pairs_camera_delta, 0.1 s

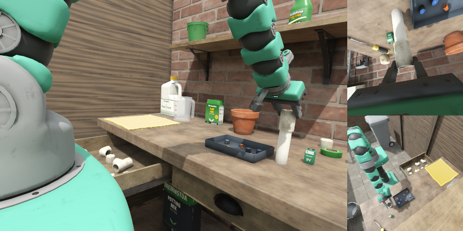R 348 -8 618, 58 59 57, -60 -17 78, 40. Camera 398, 4 -99 -16

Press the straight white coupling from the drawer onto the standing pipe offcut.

position x=-1 y=+2 z=+1 rotation rx=-0.2 ry=-0.2 rz=-0.4 grip=-10
